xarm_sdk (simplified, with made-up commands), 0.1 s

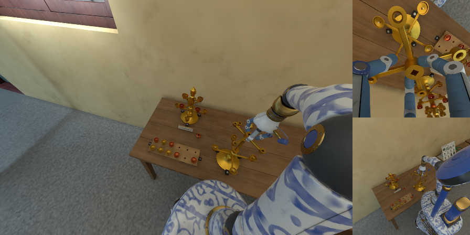R 438 8 320, -2 12 -99, -15 98 12, 37, tips 0 -34 147, 21 8 145, -21 8 145. Base. Camera 9 185 829, 57 28 -78, 44 -90 0
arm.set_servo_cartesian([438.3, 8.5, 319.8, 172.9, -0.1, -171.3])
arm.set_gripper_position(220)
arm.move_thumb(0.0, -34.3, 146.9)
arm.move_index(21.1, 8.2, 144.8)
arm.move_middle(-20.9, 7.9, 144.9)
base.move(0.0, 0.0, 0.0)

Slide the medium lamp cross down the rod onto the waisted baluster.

arm.set_servo_cartesian([438.4, 8.6, 312.8, 172.9, -0.1, -171.3])
arm.set_gripper_position(132)
arm.move_thumb(0.0, -34.6, 146.9)
arm.move_index(6.1, 6.1, 138.8)
arm.move_middle(-6.0, 5.9, 138.9)
base.move(0.0, -0.1, 0.0)
